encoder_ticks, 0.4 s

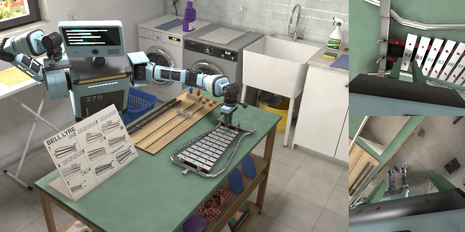R joints 14 140 55 102 -36 102 -131, 362 -238 385, 0 0 -100, 0 -100 0, 110. L joints 113 59 -70 49 -102 98 21, 560 612 72, 0 0 -100, 54 -84 0, 27. Torso joints 379. Base. Camera 2046 -290 1145, -80 31 -51, 36 93 0
2211,3636,2669,3204,1642,3209,558,110,3335,2718,1246,2604,888,3168,2286,27,379,0,0,2048

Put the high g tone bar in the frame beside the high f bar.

2211,3636,2669,3205,1642,3209,558,110,3280,2882,1275,2936,960,3193,2458,27,379,0,0,2048
